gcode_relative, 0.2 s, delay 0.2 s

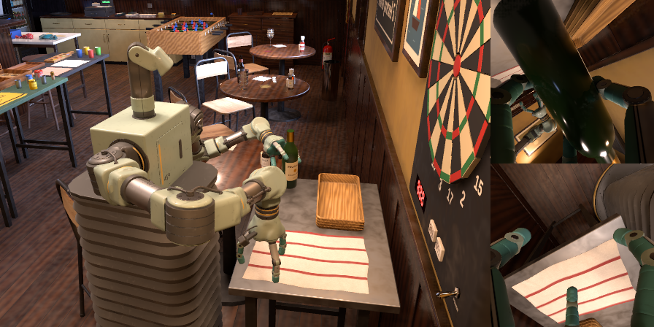R 435 -134 128, 0 0 -100, -61 80 0, 116, tips 0 -66 147, 57 33 147, -57 33 147. L 354 466 138, 73 -61 -30, 65 76 5, 77, tips 0 35 149, 43 -33 148, -40 -30 148. Base. Camera 703 -1064 876, -30 85 -43, 95 32 -1

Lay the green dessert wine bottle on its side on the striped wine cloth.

T2 G91 G1 X14.2 Y-35.2 Z-3.4 A6.3 B3.9 C-2.9 S61.9
